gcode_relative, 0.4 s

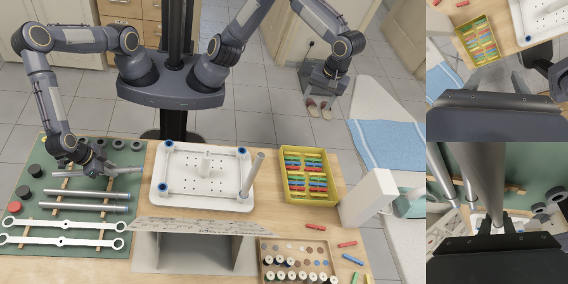R 507 -174 96, -13 55 -83, -96 -28 -3, 24. L 358 499 381, 0 0 -100, -44 -90 0, 66. Base. Camera 1086 64 1061, -61 10 -79, 0 99 13

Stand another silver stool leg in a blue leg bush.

T1 G91 G1 X-26.0 Y91.2 Z29.3 A-13.7 B-10.0 C22.6 S9.7
T2 G91 G1 X0.1 Y0.4 Z-0.2
